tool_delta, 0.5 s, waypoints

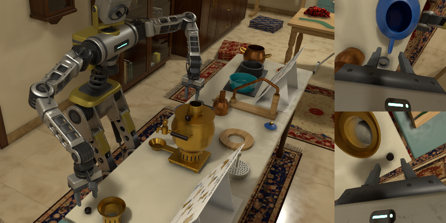R -241 983 971, 0 100 0, -75 0 -66, 55. L 181 962 1715, 0 100 1, -88 -1 47, 48. Base. Camera 1056, 3 52 85, 100 -5 0

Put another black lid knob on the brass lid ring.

R501499555500501500487 L500500500 B500500500
